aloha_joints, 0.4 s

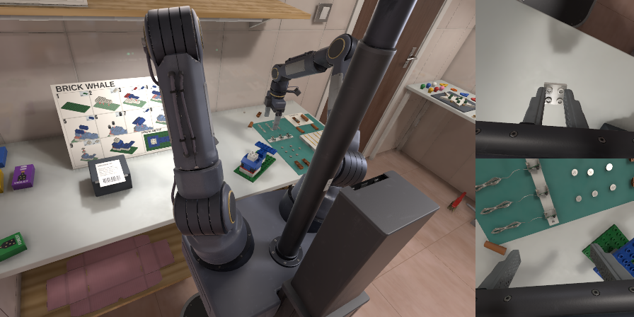R joints 11 41 -1 80 -23 57 -76, 541 -330 922, 0 0 -100, -97 23 0, 97. L joints -31 31 -15 119 -19 39 52, 376 112 923, 0 1 -100, -32 95 1, 25. Torso joints 538. Base. Camera -280 375 1551, 64 -44 -63, -47 -87 13
[-0.542, 0.545, -0.265, 2.073, -0.330, 0.676, 0.904, 0.22, 0.196, 0.709, -0.015, 1.397, -0.404, 0.996, -1.329, 0.88, 0.538, 0.000, 0.000, 0.000]

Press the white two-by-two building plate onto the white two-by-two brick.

[-0.747, 0.716, -0.181, 1.852, -0.235, 0.799, 1.173, 0.10, 0.195, 0.707, -0.014, 1.395, -0.403, 1.000, -1.330, 0.88, 0.537, 0.000, 0.000, 0.000]
